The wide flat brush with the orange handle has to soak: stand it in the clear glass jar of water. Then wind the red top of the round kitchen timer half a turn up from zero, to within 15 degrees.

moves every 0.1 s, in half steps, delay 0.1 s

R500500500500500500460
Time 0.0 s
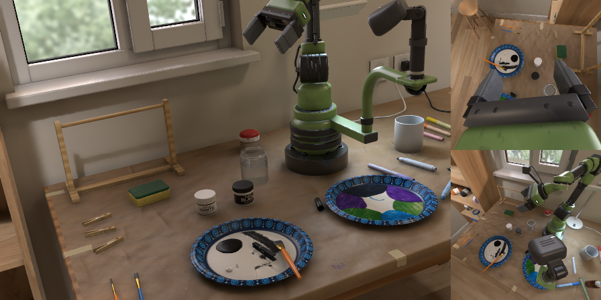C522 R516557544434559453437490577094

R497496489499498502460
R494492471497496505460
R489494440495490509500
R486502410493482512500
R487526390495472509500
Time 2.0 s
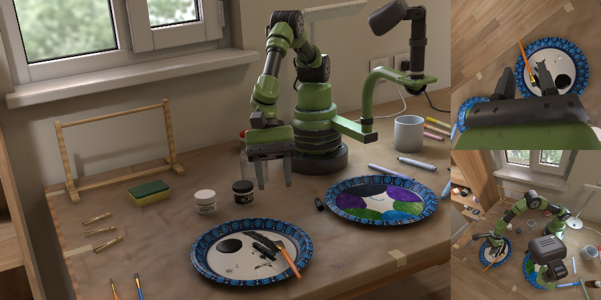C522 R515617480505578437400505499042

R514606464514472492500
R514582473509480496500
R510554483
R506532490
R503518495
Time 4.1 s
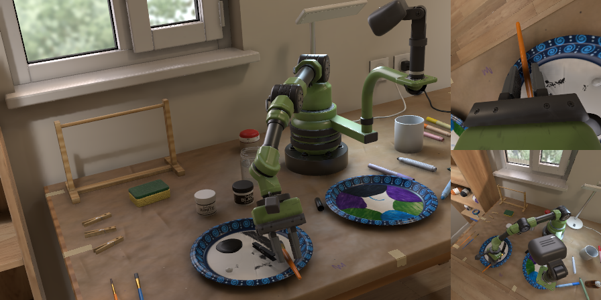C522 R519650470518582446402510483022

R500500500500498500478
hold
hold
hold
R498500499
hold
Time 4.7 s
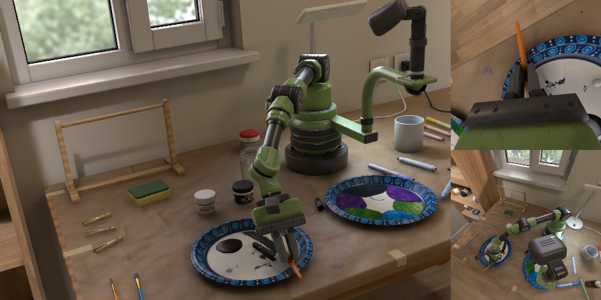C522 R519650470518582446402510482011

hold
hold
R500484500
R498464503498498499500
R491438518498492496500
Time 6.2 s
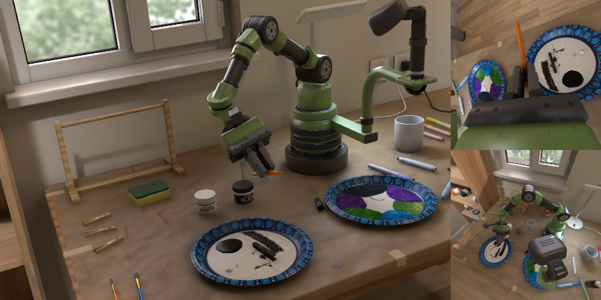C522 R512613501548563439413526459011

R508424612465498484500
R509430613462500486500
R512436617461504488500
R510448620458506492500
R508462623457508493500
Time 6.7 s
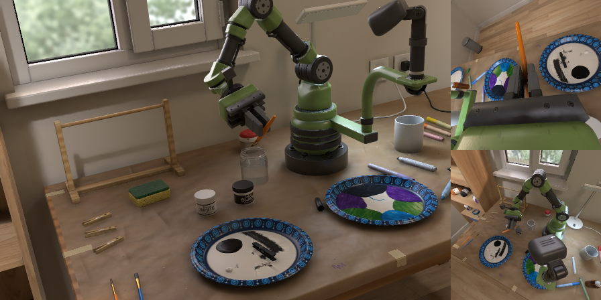C522 R513598525553540425415523452011

R501486624456508495500
R494510622458508496500
R489534619461506495500
R489548612464506497500
R492540595465508500500
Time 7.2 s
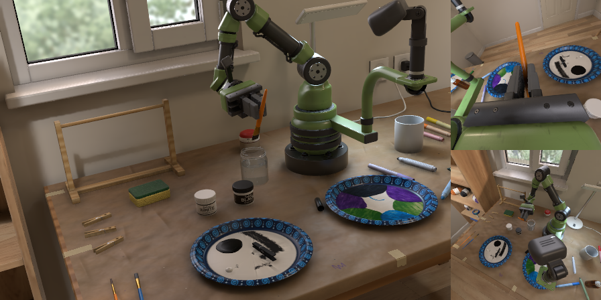C522 R512598551549514414413512453011

R498522573467512504500
R501504549473512507500
R503494530481510505500
R503492514
R501496505495502501500
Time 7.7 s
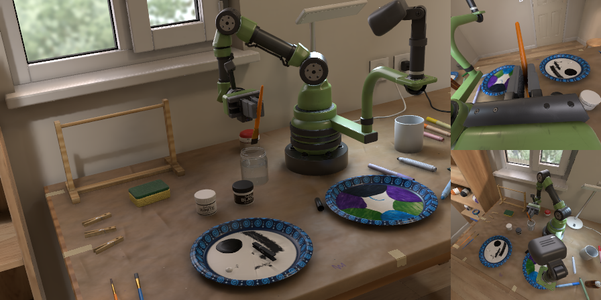C522 R511601563542498409409501458011

hold
R500500500
hold
hold
R500516504
R497536510
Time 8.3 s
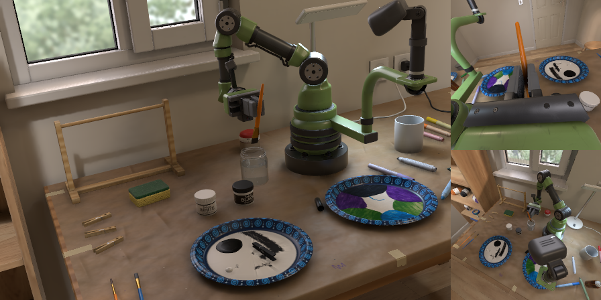C522 R512601564541496409409500458011

R492560516
R490576520
R490582520
R491580518
R492572516
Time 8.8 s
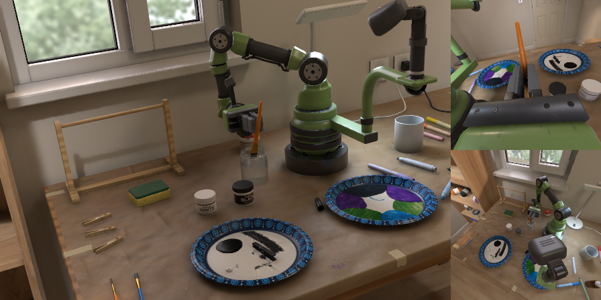C522 R510614567541496409409500459011

R494564515
R495552513
R496542511
R499528506
R498514503502500501530
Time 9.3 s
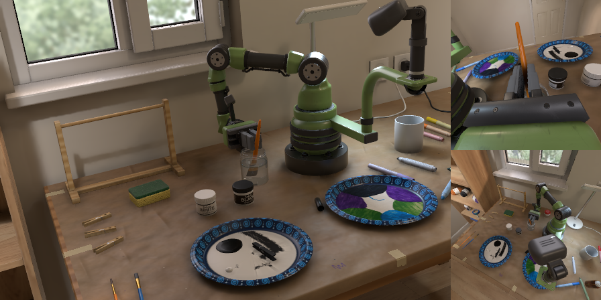C522 R509626570541496409409500458011

hold
R500500500
hold
hold
R500500500
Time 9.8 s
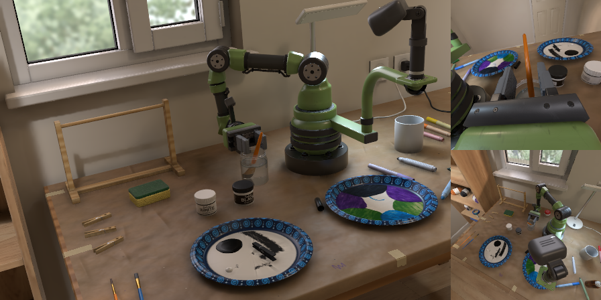C522 R509627570541497409409500459041

hold
hold
R494490510502504497500
R487480522506508494500
R479472532512516488500
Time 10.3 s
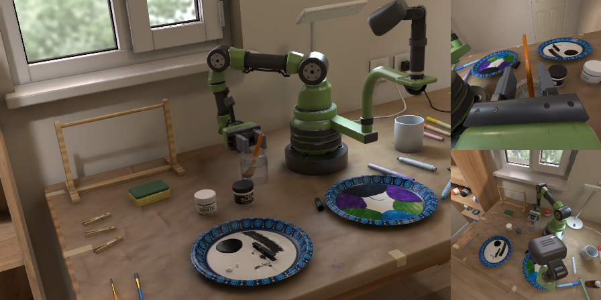C522 R508627571540497409409501460041

R473470533517522482540
R473472530522528476540
R472478527524532472540
R472484523524532472522
R472488520522534471500
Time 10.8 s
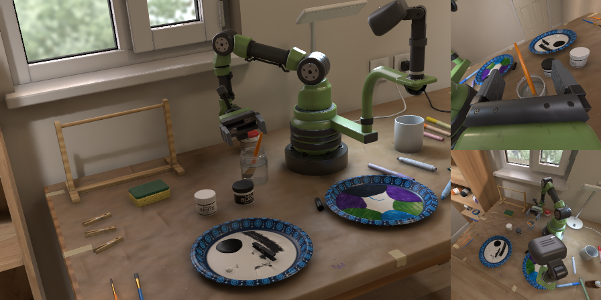C522 R503621577524506403404519478090

R474490517522534471500
R474494517520534470500
R475498515520532470500
R475500515520532470500
R474502512518534469500
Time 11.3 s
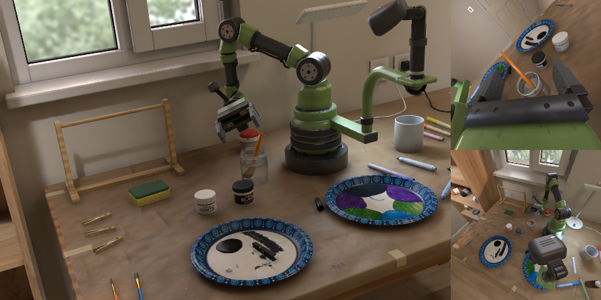C522 R497620581502519402409541506090

R474504512518534469500
R476506513518534469500
R477508514518534469500
R477510514517536468500
R477510514516536470500
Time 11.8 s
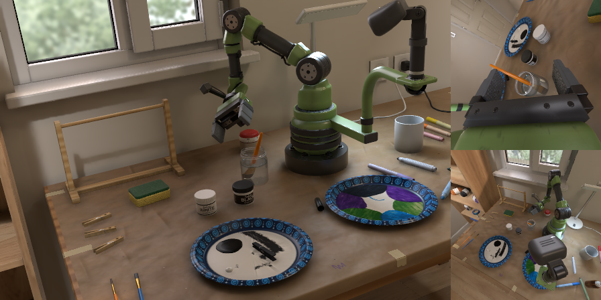C522 R492621584484534407425557533090

R479512515516536470500
R480514514516536470500
R482514515514536469500
R484514516514536469500
R485516517516536470500
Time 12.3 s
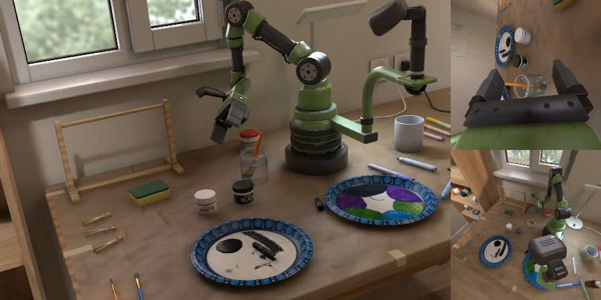C522 R487623587470549418451566557090

R487516518516536470500
R489518519515536472500
R490518520515538472500
R493518519515538472500
R495518520515538472500
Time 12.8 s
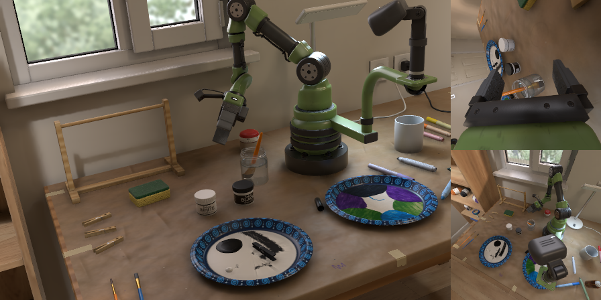C522 R485627591463565434484566573090

R497516521515538472500
R498516522515538472500
R501516522514538473500
R504516521515540474500
R506516522515540474500
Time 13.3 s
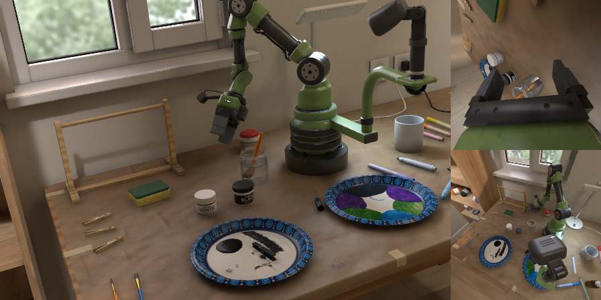C522 R484631595461579452518557580090

R507514523515540474500
R510512522515540474500
R514512523515540474500
R514510523515540474500
R516510524514540476500
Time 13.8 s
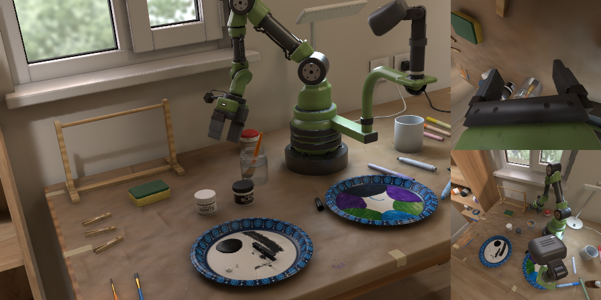C522 R486634600466590473551542575090

R519508523514540476500
R522506522514542476500
R523502521512542477500
R524502522512542477500
R524500522511542478500
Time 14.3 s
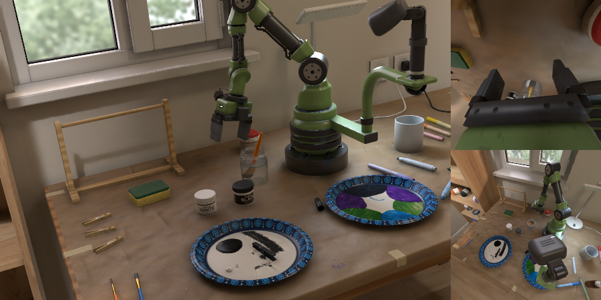C522 R490635605477597491577524559090

R526500523509544477500
R525498524508544479500
R526496527506544478500
R525494532502546480500
R523494535500546481500
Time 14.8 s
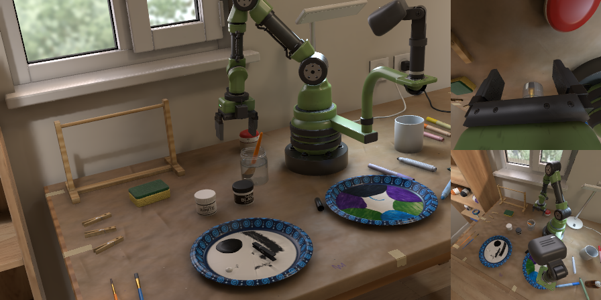C522 R496635610492600502595507532090

R522494546497546486500
R523494556494546490500
R526496574494548494500
R530500583497546498500
R529506580497538501500
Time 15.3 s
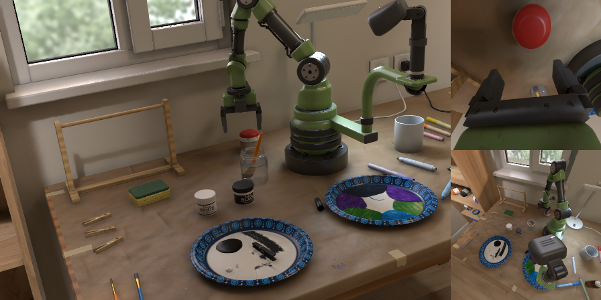C522 R501634621501600500600499498090

R526510566499526502500
R519512546502516501500
R510512527
R504508512
hold
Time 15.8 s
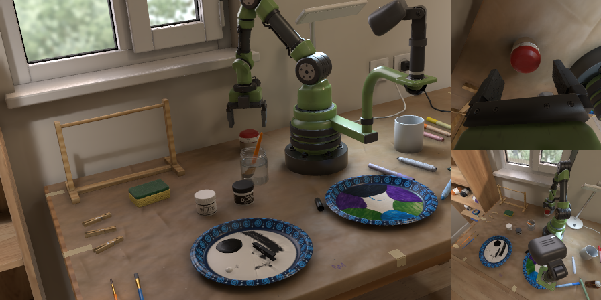C522 R505636632500600500598500482090

hold
hold
R502514501500500500496
R501526503500500500491
R501538503
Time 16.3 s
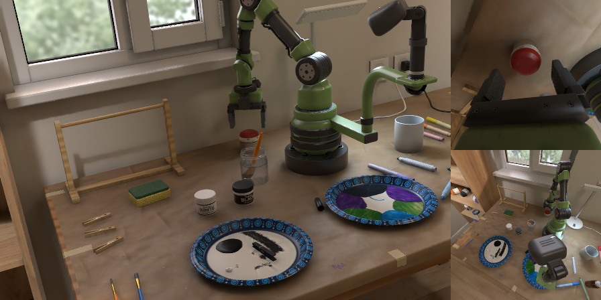C522 R505637633500600500598500482081

R501542503500502500495
R501542503
R501536503
R500522500
R500510500
